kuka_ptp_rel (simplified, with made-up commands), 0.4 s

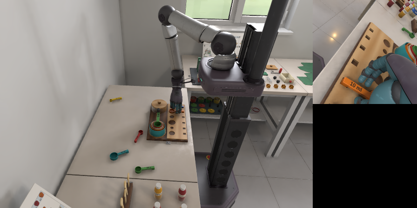R joints 37 77 -7 115 -111 -38 -22, 238 -84 36, 0 0 -100, 2 100 0, 25, tips 14 26 124, 23 67 125, 6 67 125, -10 40 66, -22 39 59. Torso joints 890. Base. Camera 348 966 845, 2 -81 -59, -100 -4 2

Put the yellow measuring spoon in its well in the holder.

PTP_REL {A1 -0.77, A2 -7.87, A3 -1.38, A4 4.33, A5 0.13, A6 -3.16, A7 5.42}
GRIP(26.3)
SET_thumb({thumb_x 0.8, thumb_y 0.1, thumb_z 0.0})
SET_index({index_x 0.6, index_y 0.1, index_z 0.0})
SET_middle({middle_x 0.5, middle_y -0.6, middle_z 0.0})
